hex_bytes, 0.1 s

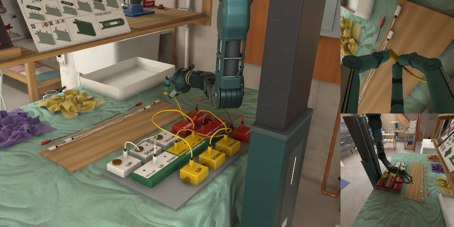R 9 628 1590, -46 71 54, 52 71 -49, 13, tips 0 -23 152, 9 5 150, -9 5 150. Base. Camera 1549, 1 42 91, 100 -2 0

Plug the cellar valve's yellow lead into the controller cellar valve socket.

73B83C6D876D7C071FFFF800800800800800800800800800800800800
